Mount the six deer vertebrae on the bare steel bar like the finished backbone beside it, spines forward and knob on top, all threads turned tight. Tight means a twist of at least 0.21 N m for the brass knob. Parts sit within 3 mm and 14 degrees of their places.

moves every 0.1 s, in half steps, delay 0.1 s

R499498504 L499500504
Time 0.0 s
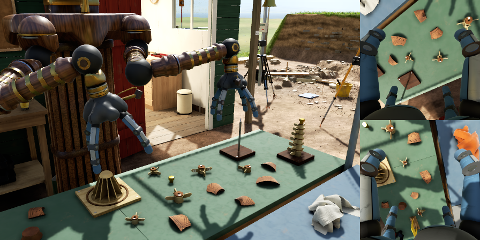C519 R453599472522597508461517410195t500390679i609500679m500609679r391500679e342570480 L561606584508599486435494424196t500610679i610500679m500390679r390500679e460555556

B499503504
B496510516
B493520531
B489529546
L508502512 B486537557
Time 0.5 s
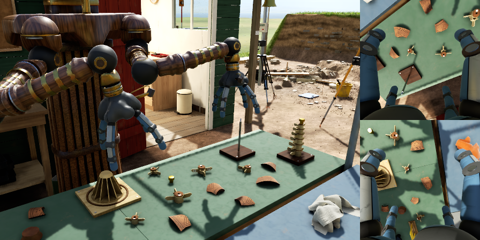C519 R466600482522597511467518407195t500390679i609500679m500609679r391500679e352570482 L566606600509599487440495420196t500610679i610500679m500390679r390500679e467555564

B483542565
B482545569
B482544569
B483541566
B485537559
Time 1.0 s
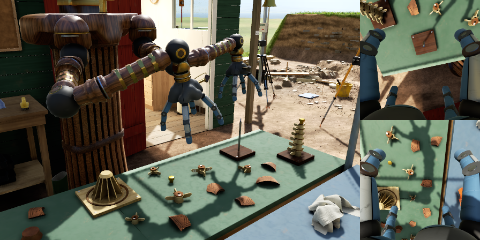C519 R516599532518597515491517402195t500390679i609500679m500609679r391500679e403570501 L583606672512599489462494408196t500610679i610500679m500390679r390500679e494555609

B488531550
B491523537
R499500496 B495513522
hold
hold
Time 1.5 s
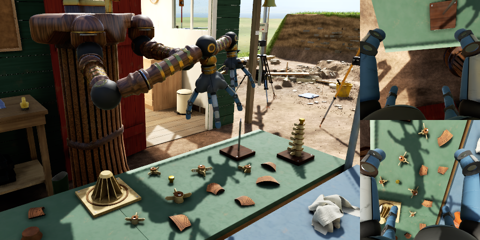C519 R537599565516597517505516401195t500390679i609500679m500609679r391500679e433570521 L583607713513599490475493403196t500610679i610500679m500390679r390500679e505555642

hold
hold
hold
hold
hold
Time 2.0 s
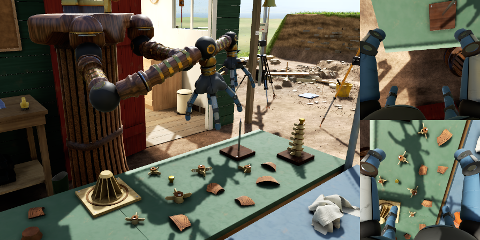C519 R537599563516597518505517402195t500390679i609500679m500609679r391500679e433570521 L583606711513599491475495403196t500610679i610500679m500390679r390500679e505555641

hold
hold
R499498503t500502500i499500500m500499500r501500500 L489504487498504494500t500498500i499500500m500501500r501500500e483484487
Rt500507502i489500503m500489503r511500503 L481512471495510491500t500492503i488500504m500511504r511500504e465466474
Rt500502500i498500500m500498500r502500500 L471518453493514487500t500498500i498500500m500502500r502500500e451482469
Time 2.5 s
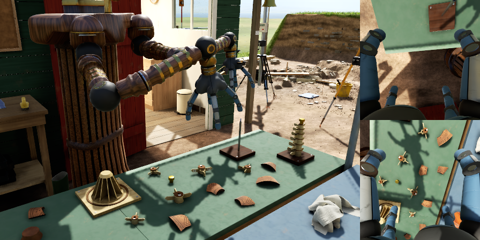C519 R537599563516597518505517402195t500392679i609500679m500609679r391500679e433570521 L582607708516598489473494404196t500608679i609500679m500391679r391500679e504554640

Rt500503499i497500499m500497499r503500499 L465522444493516486500t500497499i497500499m500503499r503500499e439508465
Rt500502499i499500498m500499498r501500498 L463524439492518484500i500500498m500500498r500500498e435514466
Rt500505499i497500499m500497499r503500499 L463526439492518484500t500495499i497500499m500502499r502500499e434514469
R499500503t500504500i496500500m500496500r504500500 L463524439492516484500i496500500m500504500r504500500
Rt500504500i495500500m500495500r505500500 L465522438492516484500t500496500i495500500m500505500r505500500
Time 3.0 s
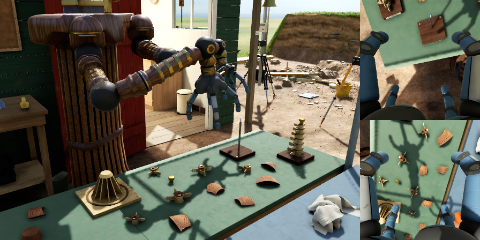C519 R537599563516597518505517402184t500399679i602500679m500602679r398500679e434570521 L573613691527594479457492410185t500602679i602500679m500397679r397500679e486553631

Rt500503500i495500500m500495500r505500500 L464524441493518486500t500497500i496500500m500504500r504500500
Rt500505500i495500500m500495500r505500500 L464524441493518486500t500495501i496500500m500504500r504500500
Rt500508500i495500500m500495500r505500500 L466522440493516486500t500493500i496500500m500504500r504500500
Rt500504500i495500500m500495500r505500500 L466524440493516486500t500496500i496500500m500506500r506500500e429516485
Rt500507500i495500500m500495500r505500500 L463524439493516486500t500493500i496500500m500504500r504500500
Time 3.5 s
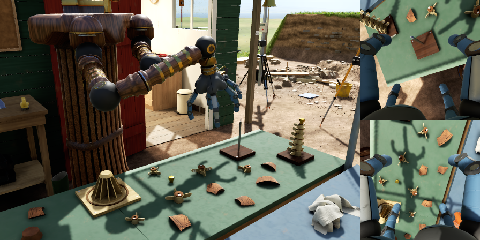C519 R537599563516597518505517402167t500407679i594500679m500594679r406500679e434570521 L564620674536588468442494419170t500594679i595500679m500404679r404500679e466560624

Rt500503500i495500500m500495500r505500500 L465524438493516486500t500497500i496500500m500506500r506500500
Rt500507500i495500500m500495500r505500500 L466524440493516486500t500493500i496500500
Rt500503500i495500500m500495500r505500500 L466524440493518486500t500493500i493500500m500506500r506500500
Rt500507500i495500500m500495500r505500500 L466524440495516485500i496500500
Rt500502500i495500500m500495500r505500500 L466524440495516485500t500494500i494500500m500506500r506500500e425522504
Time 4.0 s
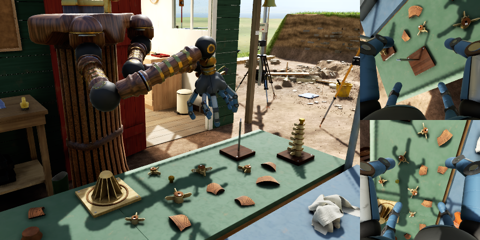C519 R537599563516597517505517402153t500414679i586500679m500587679r413500679e434570521 L554627655542580457430499429153t500584679i588500679m500412679r412500679e445566623

Rt500507500i495500500m500495500r505500500 L465524438495518485500i495500500
Rt500501500i495500500m500495500r505500500 L467524444495516487500t500501500m500504500r505500500
Rt500501500i495500500m500495500r505500500 L480516467497510492500t500501500i495500500m500505500r505500500e457534511
Rt500501500 L493504492t500500499e483538510
Rt500503500 Lt500498500e494546513
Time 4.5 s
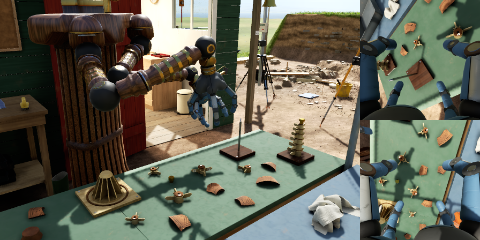C519 R536599563516597518505517402141t500419679i579500679m500579679r421500679e434570521 L547632641545574449422505438144t500582679i581500679m500419679r419500679e426574625

Ri494500500m500494500r506500500 Lt500495500i490500500m500509500r510500500e497546514
Rt500510500i482500499m500482499r518500499 L497500499499502498500t500487500i478500499m500521499r522500499e490540514
Rt500503500i498500500m500498500r502500500 L484510474497508492500t500498500i498500500m500502500r501500500e467532516
Rt500505500i492500500m500492500r508500500 L472520451498514488500t500496500i493500500m500507500r506500500e446530521
Ri504500500m500504500r496500500 L466524440499516485500t500501500i507500500m500493500r493500500
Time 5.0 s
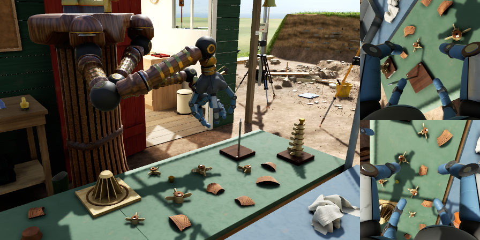C519 R537600563516597517505517402123t500426679i569500679m500569679r431500679e434570521 L545634637545572447419507441123t500574679i569500679m500431679r431500679e422584629

Rt500502500i499500500m500499500r501500500 L465526438499518485500t500498500i501500500m500499500r499500500
Ri499500500m500499500r501500500 L467526437500518487500t500497500
Rt500506499i489500499m500489499r511500499 L468526439500518487500i497500500m500503500r503500500
Rt500502500i498500500m500498500r502500500 L468526439500518489500t500499500i499500500m500501500r501500500
Rt500505500i497500500m500496500r504500500 L468524439502518489500t500493500i488500499m500512499r512500499
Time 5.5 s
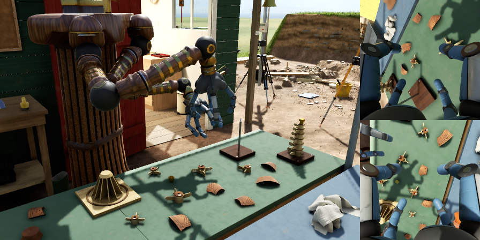C519 R537599563516597518505517402113t500431678i564500678m500564678r436500678e434570521 L536641619544567439412517456121t500571679i570500679m500430679r430500679e405593637

Rt500505501i499500501 L467524437502518489500t500498500i498500500m500502500r502500500e468518522
Rt500505500i495500500m500496500r504500500 L465524438505518490500t500495500i495500500m500505500r505500500e473516520
Rt500505500m500496500r504500500 L467522437505518490500t500495500i498500500m500503500r502500500e477514519
Rt500505500i495500500m500495500r505500500 L467520437505518490500i495500500m500505500r505500500e481512517
Rt500505500i496500500m500496500r504500500 L465520438506518492500t500495500i495500500m500505500r505500500e485514516
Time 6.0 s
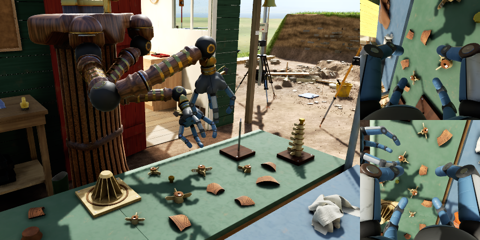C519 R537599563516597517505517402103t500438679i560500679m500561679r439500679e434570521 L527648601539565435408528472107t500564679i563500679m500437679r437500679e395598644

Rt500505500i495500500m500495500r505500500 L465520438508518493500t500495500i495500500m500505500r505500500
Rt500505500i495500500m500496500r504500500 L465518438508518493500t500495500i495500500m500505500r505500500
Rt500505500i495500500m500495500r505500500 L467518437508518493500t500495500i495500500m500505500r505500500
Rt500505500i495500500m500496500r504500500 L467518437509516495500t500495500i495500500m500505500r505500500
Rt500505500i495500500m500496500r504500500 L465518438509516495500t500495500i495500500m500505500r505500500
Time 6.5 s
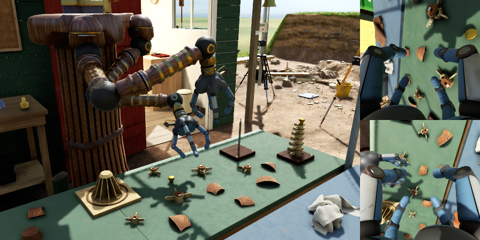C519 R537599563516597517505517402089t500446679i553500679m500554679r446500679e434570521 L517654583533568434407536491092t500556679i555500679m500445679r444500679e391601648

Rt500505500i496500500m500496500r504500500 L464518436509518495500t500495500i495500500m500505500r505500500e504500499
Rt500505500i496500500m500496500r504500500 L467518437511518494500t500495500i495500500m500505500r505500500e506496494
Rt500505500i496500500m500496500r504500500 L467520437511516494500t500495500i495500500m500505500r505500500e510496492
Rt500505500i496500500m500494500r506500500 L467520437509516495500t500495500i495500500m500505500r505500500
Rt500505500i496500500m500496500r504500500 L465522438509516497500t500495500i495500500m500505500r505500500
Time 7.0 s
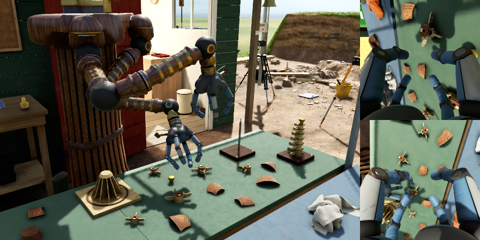C519 R537599563516597517505517402075t500454679i547500679m500548678r452500678e434570521 L508660565526573437409541509077t500548679i548500679m500452679r452500679e392601648

Rt500505500i496500500m500494500r506500500 L467524437511516496500t500495500i495500500m500505500r505500500
Rt500505500i496500500 L470526439511518496500t500495500i495500500m500505500r505500500
Rt500505500i496500500m500496500r504500500 L473530442511518496500t500495500i495500500m500505500r505500500e530496483
Ri496500500m500496500r504500500 L478532450509516497500t500495500i495500500m500505500r505500500
Ri496500500m500496500r504500500 L487534462508512497500t500498500i498500500m500502500r502500500
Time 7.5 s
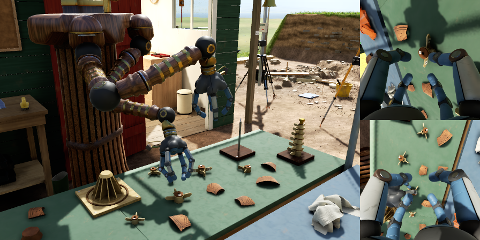C519 R537599563516597517505517402060t500462679i541500679m500541678r459500678e434570521 L499669547519579441414542528061t500540679i541500679m500459679r459500679e397601645

Rt500507497i491500497m500491497r509500497 L494528479t500491496i487500495m500513495r513500495
Rt500514494i482500492m500482492r518500492 L500518494499502498500t500499500i498500500m500502500r502500500
Rt500501500i499500500m500499500r501500500 L498508501t500494498i492500497m500508497r508500497
Rt500493503i506500503m500506503r494500503 Lt500489495i484500493m500516493r516500493
Rt500491504 L499498503t500502502i503500502m500496502r497500502
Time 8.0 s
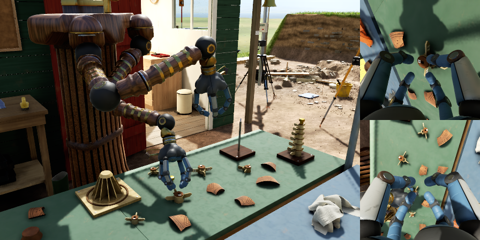C519 R537599563516597517505517402041t500469676i530500675m500530675r470500675e434570521 L498675543518580443416543533045t500533677i532500676m500468676r468500676e401603644

Lt500507503
Lm500488505r488500505
hold
R498496505 L499496504
R498496507 L500494506i501500500
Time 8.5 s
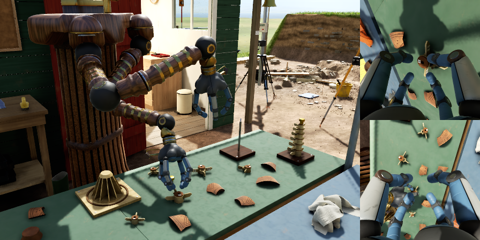C519 R537599563516597518505517402055t500463679i537500678m500537678r463500678e434570521 L498675543518580442416543533054t500537679i536500679m500463679r464500679e401603644

R498496507
hold
hold
L502518495501500502500
L505538490
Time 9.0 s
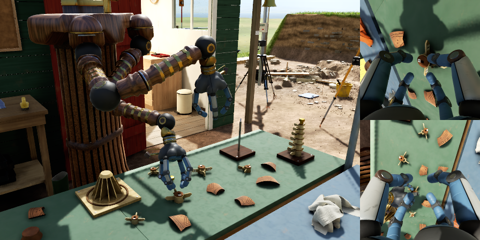C519 R536599564516597517505517402055t500463679i537500678m500537678r463500678e434570521 L498675543518580442416543533055t500537679i537500679m500463679r463500679e401603644

L507540489
L505532490e524506496
L502522495e519502493
L499512498
L498504501
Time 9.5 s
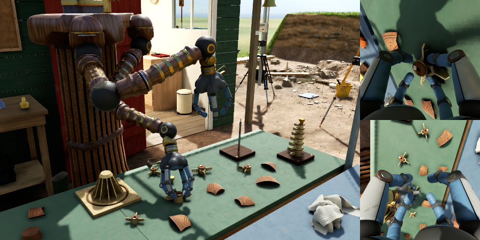C519 R537599564516597517505517402055t500463679i537500678m500537678r463500678e434570521 L500684540517580443415542533054t500536678i537500679m500463679r463500679e406605644

hold
L501502502t500500501i497500500m500502500r502500500
Lt500497501i495500500m500504500r504500500
Li495500500m500504500r504500500
Lt500502501i495500500m500505500r501500500
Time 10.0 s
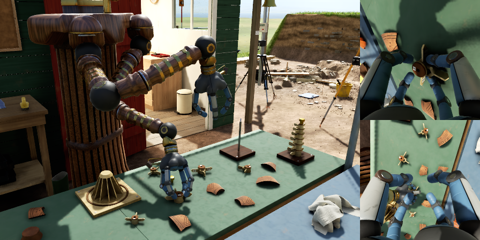C519 R536599564516597517505517402055t500463679i537500678m500537678r463500678e434570521 L500684540517580443415542533048t500533678i534500679m500466679r465499679e407605643

Li495500500m500505500r499501500
Li495500500m500505500
Li498500500m500505500
Lt500499500i496500498m500503499r504501499
Lt500495498i491500495m500507496r510501496
Lt500491496i486500493m500512493r515500494
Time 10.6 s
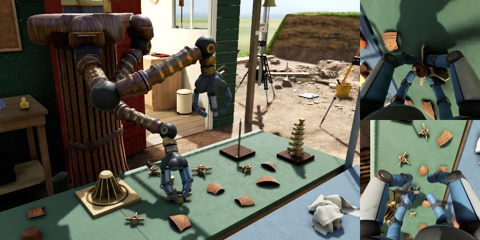C519 R537599564516597517505517402055t500463679i537500678m500537678r463500678e434570521 L500684540517580443415542533043t500533678i529500679m500471679r465499679e407605643

Lt500491496m501513493
Li487500494m501512495r512501495
Lm501511495
Lr511502495
hold
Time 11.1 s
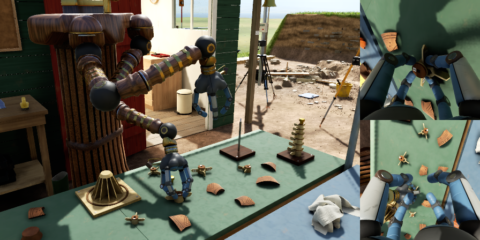C519 R536599564516597517505517402055t500463679i537500678m500537678r463500678e434570521 L500684540517580443415542533039t500531677i527501678m500473677r468499678e407606644

L499496503
L499484503
L499468504
L508448516497500499500
L520436531495498498500
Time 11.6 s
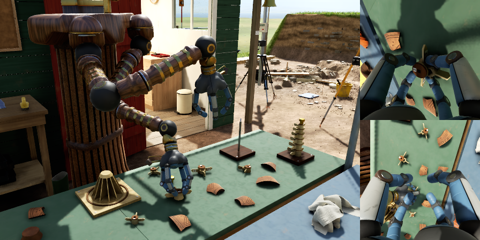C519 R537599564516597518505517402055t500463679i537500678m500537678r463500678e434570521 L500680540517580443416542533039t500532677i527501678m499473677r469499677e406605643

L534438554493496498500e489490500
R499498504 L546448570493494498500i489499495m502509496r511503495e494498502
L556456580493492498500e501508504
L557462584493494498500e508512504
L557464584493494498500t500491496i492500496m500507497r511504495e513512502
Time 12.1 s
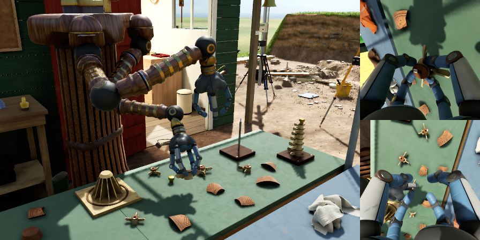C519 R537599564516597518505517402055t500463679i537500678m500537678r463500678e434570521 L512665557522576438415546526037t500531677i525500677m501475676r469499677e402604645

L557468584493494498500e518514502
L558470585495492498500e523514500
L558470585495492498500i493501497m499506497e527512497
L557470584495492498500e532510495
L557470584497492499500e538508493
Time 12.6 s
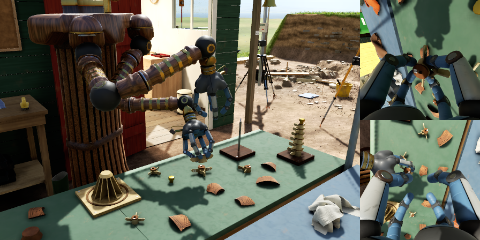C519 R537599564516597518505517402055t500463679i537500678m500537678r463500678e434570521 L528657579527572436414549518037t500531677i524500677m500475676r468499677e406608645

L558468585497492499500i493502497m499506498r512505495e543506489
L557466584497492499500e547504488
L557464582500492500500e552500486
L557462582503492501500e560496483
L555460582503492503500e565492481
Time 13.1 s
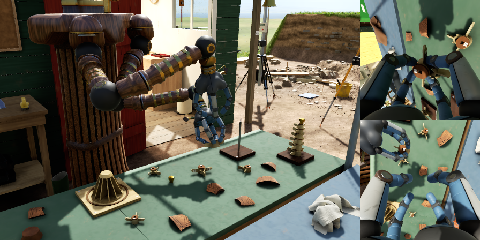C519 R537599564516597517505517402055t500463679i537500678m500537678r463500678e434570521 L545648602532571437414549511037t500531677i524500677m500475677r468500678e417609643

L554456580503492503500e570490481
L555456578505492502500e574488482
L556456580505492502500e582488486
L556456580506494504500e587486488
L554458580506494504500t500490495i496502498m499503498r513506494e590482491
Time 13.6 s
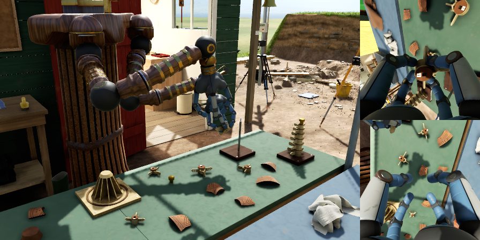C519 R537599564516597517505517402055t500463679i537500678m500537678r463500678e434570521 L562635625534575443411546506034t500531677i522501676m500477676r469499678e441606637

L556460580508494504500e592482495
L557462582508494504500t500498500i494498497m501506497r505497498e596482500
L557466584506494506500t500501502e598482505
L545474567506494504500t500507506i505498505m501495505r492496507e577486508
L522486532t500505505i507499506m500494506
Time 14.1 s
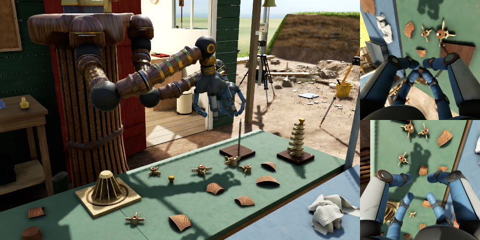C519 R537599564516597517505517402055t500463679i537500678m500537678r463500678e434570521 L577626645534580450409542505020t500523674i515500673m500484673r481501673e461602637

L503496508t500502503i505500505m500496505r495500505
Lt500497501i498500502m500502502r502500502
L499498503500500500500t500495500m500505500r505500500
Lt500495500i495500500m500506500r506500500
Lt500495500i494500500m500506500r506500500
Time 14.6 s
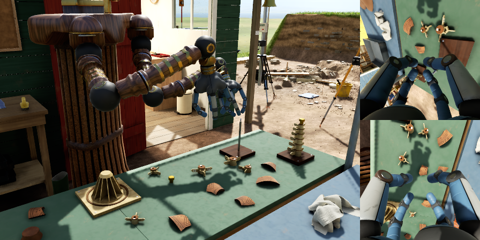C519 R536599564516597518505517402055t500463679i537500678m500537678r463500678e434570521 L579625647534580451409541504022t500523679i519500679m500481679r478500679e466601638

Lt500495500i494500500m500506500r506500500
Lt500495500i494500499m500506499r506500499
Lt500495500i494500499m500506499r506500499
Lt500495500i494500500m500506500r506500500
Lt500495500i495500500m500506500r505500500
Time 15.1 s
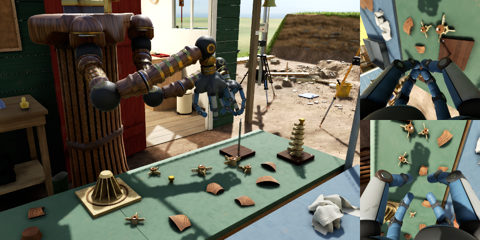C519 R537599564516597517505517402055t500463679i537500678m500537678r463500678e434570521 L579625647534580451409541504008t500516679i512500679m500488679r485500679e466601638

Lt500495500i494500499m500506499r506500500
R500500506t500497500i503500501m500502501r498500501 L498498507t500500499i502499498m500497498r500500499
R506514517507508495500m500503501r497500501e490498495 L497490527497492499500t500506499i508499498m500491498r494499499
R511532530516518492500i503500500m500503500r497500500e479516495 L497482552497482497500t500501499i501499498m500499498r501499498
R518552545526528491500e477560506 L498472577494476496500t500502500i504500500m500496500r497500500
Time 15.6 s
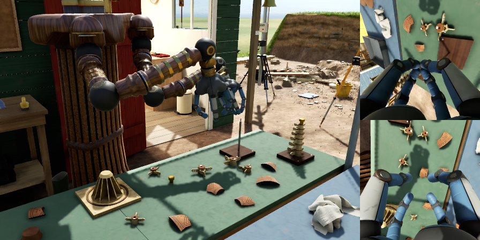C519 R538602566519596520501520402059t500460679i539500679m500539679r461500679e433570520 L579624651537579452409542500012t500516679i514500679m500485679r485500679e466601638

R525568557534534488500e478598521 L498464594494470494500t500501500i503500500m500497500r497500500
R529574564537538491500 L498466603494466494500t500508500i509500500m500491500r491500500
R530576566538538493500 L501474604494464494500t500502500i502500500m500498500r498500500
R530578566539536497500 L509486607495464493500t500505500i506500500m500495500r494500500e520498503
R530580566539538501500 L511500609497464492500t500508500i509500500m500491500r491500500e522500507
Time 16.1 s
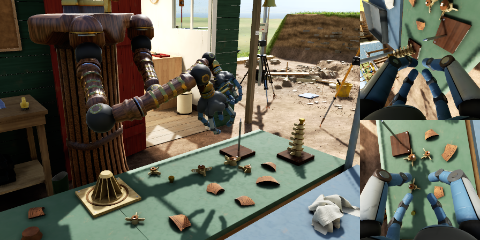C519 R546620582536584540473551418061t500460679i540500679m500540679r460500679e427592526 L580616677555574461416546470021t500520679i520500679m500480679r480500679e470599638

R532580565536538506500 L512508606497464492500t500514500i515500500m500485500r485500500e518506508
R532578565534538511500 L514510605497462491500t500515500i516500500m500484500r484500500e515510512
R532576565532538518500 L512508606497462491500e517508511
R532576565528540524500 L511502607499462490500e519504510
R532574567521540529500 L509496597499466492500
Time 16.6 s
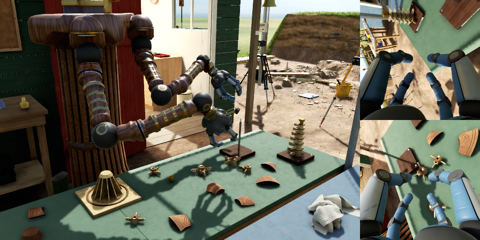C519 R556642599543574552442567453061t500460679i540500679m500540679r460500679e426616540 L584618707570568480435550443056t500538679i537500678m500463678r463500678e476600640

R536572570513538531500 L504492583499470492500
R536574570508538533500 L503492561500478494500
R533574569506538534500 L503494537501486497500
R530570559503536533500 L500496519
R522562545499532528500
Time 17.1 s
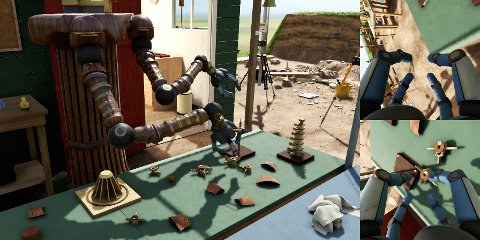C519 R565663617537581546413547487061t500460679i540500679m500540679r460500679e439622552 L586616724576565495451552430058t500539679i539500678m500461679r461500679e481601643

R515546529497520516500
R505530515498508505500 L498500501499500498500
R501514504498502501500
hold
R499498503
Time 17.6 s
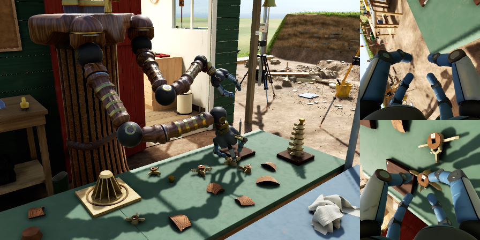C519 R568673622533585541407537498061t500460679i540500679m500540679r460500679e447622558 L586616724577564495451553430058t500539679i539500678m500461679r461500679e481601643

hold
hold
R498498501
R497498499
R497498497e500504506 L496500501
hold
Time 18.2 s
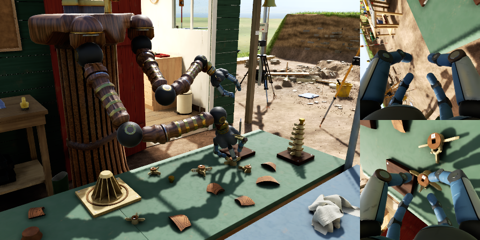C519 R568673622533585541407537498061t500460679i540500679m500540679r460500679e447622558 L586616724577564495451553430058t500539679i539500678m500461679r461500679e481601643

hold
hold
R503522509
R507542514
R508546516
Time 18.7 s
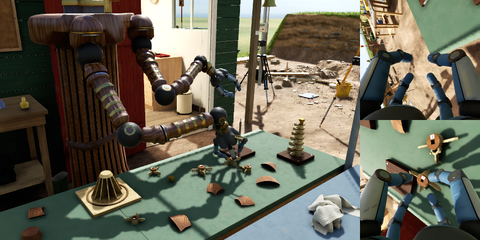C519 R569674622533585541407537498061t500460679i540500679m500540679r460500679e447623560 L586616724577564495451553430058t500539679i539500678m500461679r461500679e481601643

R507536514
R504524511 L498498501
R502512506
R499504504
R499502503
